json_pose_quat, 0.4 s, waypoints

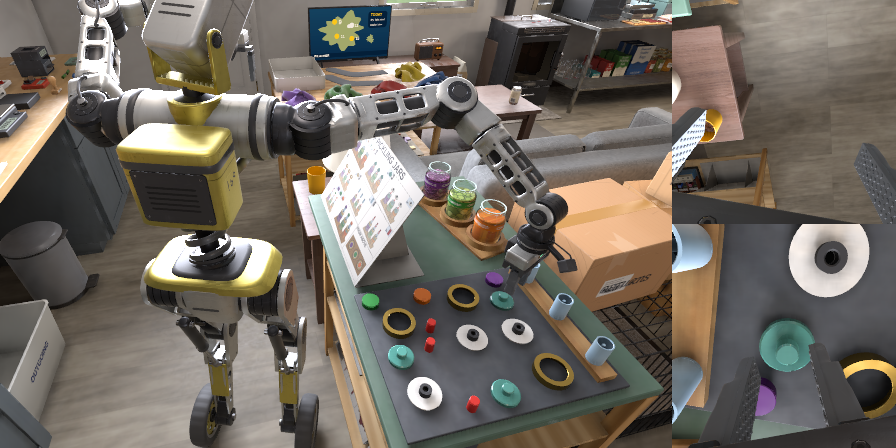R 5 -691 865, 0 0 -100, -71 71 0, 37. L 478 86 1155, 0 0 -100, 0 100 0, 110. Base. Camera -659 -343 1530, 78 8 -62, 11 -99 1
{"right": {"position": [0.005, -0.691, 0.865], "rotation": [0.000, 0.382, -0.924, 0.002], "gripper": 0.037}, "left": {"position": [0.478, 0.086, 1.155], "rotation": [0.000, 0.000, 1.000, 0.000], "gripper": 0.110}, "base": [0.000, 0.000, 0.000]}

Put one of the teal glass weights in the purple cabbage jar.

{"right": {"position": [0.014, -0.681, 0.814], "rotation": [0.000, 0.381, -0.924, 0.001]}, "left": {"position": [0.478, 0.086, 1.156]}}
